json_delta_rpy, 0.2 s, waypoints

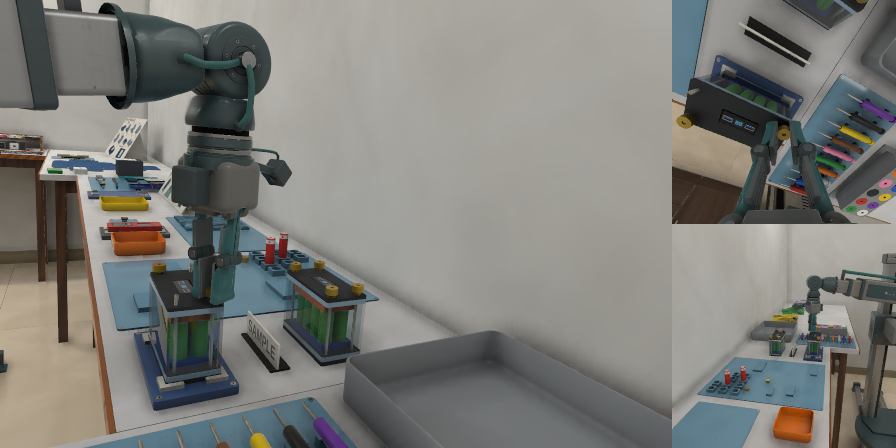R 160 -514 916, 0 0 -100, -87 -49 0, 14. Base. Camera -307 -379 1086, 84 -50 -19, -50 -86 9

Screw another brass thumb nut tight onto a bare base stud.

{"arm": {"position": {"x": 0.5, "y": -0.3, "z": -1.6}, "grip": 0.23}, "base": {"forward": -0.6, "left": 0.0, "turn_left": 0.0}}
